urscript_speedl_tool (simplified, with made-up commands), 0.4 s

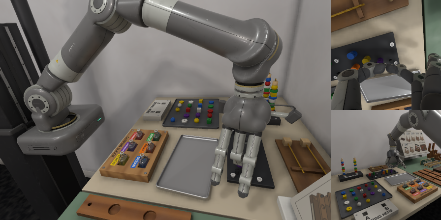R 167 335 370, -1 100 -3, -58 -3 -81, 1, tips 0 -14 158, 30 112 167, 0 10 159, -30 110 169. Base. Camera 391, -5 43 90, 99 11 0

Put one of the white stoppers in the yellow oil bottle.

speedl(in_tool([-0.231, 0.103, -0.031, 0.00, 0.02, -1.03]), a=5)
rq_move(255)
set_thumb([0.000, 0.000, 0.000])
set_index([0.000, 0.000, -0.002])
set_middle([0.000, 0.000, 0.000])
set_ring([0.000, -0.002, 0.001])
set_base([0.000, 0.000, 0.000])
